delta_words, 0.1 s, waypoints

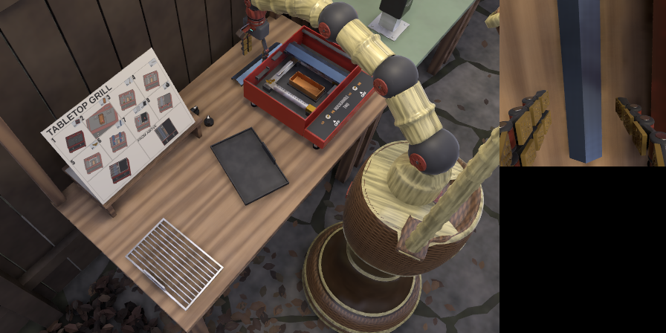R 20 1346 1283, 0 100 0, 73 0 -69, 80. Base. Camera 2218, 0 87 50, 100 0 0

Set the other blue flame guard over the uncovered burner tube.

R right 15 down 30 away 15 B500499500
